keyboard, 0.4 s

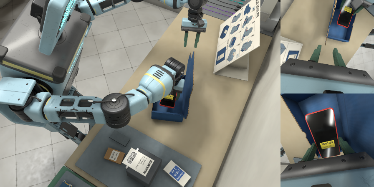R 122 958 606, -1 100 0, 97 1 -25, 71. L 230 833 821, -5 93 -37, -99 0 13, 39. Base. Camera 1072, -2 84 54, 100 2 0

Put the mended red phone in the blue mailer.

R> d1 f2 w19 q5 x10
